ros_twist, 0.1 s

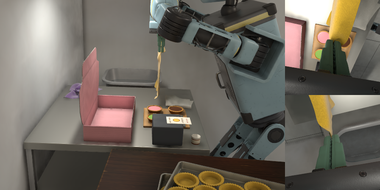R 384 -204 273, 1 0 -100, 100 -2 1, 1. L 387 30 273, 1 0 -100, -100 2 -1, 2. Base. Camera 460 1450 580, 0 -94 -35, -100 -1 3

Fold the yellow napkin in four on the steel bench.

right_twist: {linear: {x: -0.014, y: -0.005, z: 0.007}, angular: {x: 0.00, y: 0.00, z: 0.00}}
right_gripper: {position: 0.000}
left_twist: {linear: {x: -0.011, y: 0.007, z: 0.007}, angular: {x: 0.00, y: 0.00, z: 0.00}}
left_gripper: {position: 0.000}
cmd_vel: {linear: {x: 0.000, y: 0.000}, angular: {z: 0.00}}
